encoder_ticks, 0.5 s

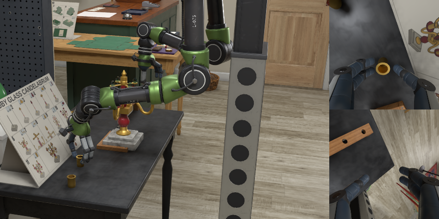R joints 20 -18 121 12 -103 97, 305 -350 911, -22 -42 -88, -35 -81 47, 65, tips 0 -42 146, 12 40 146, -12 40 147. L joints 10 -11 92 32 -53 126, 430 237 775, 0 0 -100, 86 -51 0, 39, tips 0 28 145, 12 -28 147, -12 -27 147. Torso joints 727. Base. Camera -165 1730 1491, 19 -93 -32, -98 -21 3
2278,1846,3423,2185,873,3154,65,0,-42,146,12,40,146,-12,40,147,2165,1918,3091,2411,1449,3480,39,0,28,145,12,-28,147,-12,-27,147,727,0,0,2048

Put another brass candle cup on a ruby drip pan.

2278,1846,3422,2185,874,3154,63,0,-38,146,12,37,147,-12,37,147,2168,1921,3073,2421,1465,3463,36,0,24,145,12,-23,146,-12,-23,146,727,0,0,2048
